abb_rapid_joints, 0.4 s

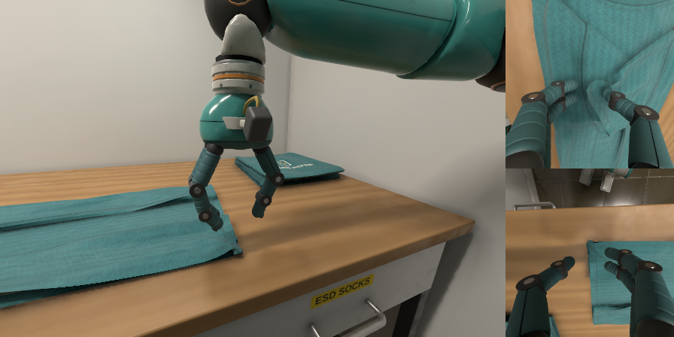R joints 100 34 -65 106 83 -96 -19, 415 21 64, -1 3 -100, -35 94 3, 43, tips 0 -31 145, 12 30 147, -12 30 147. L joints 49 138 -75 128 -80 23 31, 289 538 39, 24 9 -97, 91 33 25, 34, tips 0 26 146, 12 -25 147, -12 -25 147. Torso joints 406. Base. Head 0 15. Camera 192 0 183, 97 0 -26, 0 -100 0
T_ROB_R: MoveAbsJ [99.8,34.4,-64.6,106.3,83.4,-96.0,-18.6], vmax, fine, tool0;
T_ROB_R: g_MoveTo 43.4;
T_ROB_R: Set_thumb [0.0,-30.9,145.2];
T_ROB_R: Set_index [11.5,29.6,146.8];
T_ROB_R: Set_middle [-11.5,29.6,146.7];
T_ROB_L: MoveAbsJ [49.0,137.8,-74.6,128.4,-80.2,23.2,31.3], vmax, fine, tool0;
T_ROB_L: g_MoveTo 33.8;
T_ROB_L: Set_thumb [0.0,26.1,145.5];
T_ROB_L: Set_index [11.5,-24.6,146.8];
T_ROB_L: Set_middle [-11.5,-25.0,147.0];
Set_torso [406.4];
Set_base [0.0,0.0,0.0];
Set_head [-0.1,15.1];

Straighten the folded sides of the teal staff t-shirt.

T_ROB_R: Set_thumb [0.0,-31.0,145.2];
T_ROB_R: Set_index [11.5,29.1,146.7];
T_ROB_R: Set_middle [-11.5,29.1,146.6];
T_ROB_L: MoveAbsJ [51.6,141.5,-75.4,129.8,-74.9,25.2,26.1], vmax, fine, tool0;
T_ROB_L: g_MoveTo 33.9;
T_ROB_L: Set_thumb [0.0,26.2,145.5];
T_ROB_L: Set_index [11.5,-24.7,146.7];
T_ROB_L: Set_middle [-11.5,-25.1,146.9];
Set_base [-0.1,-0.2,0.0];
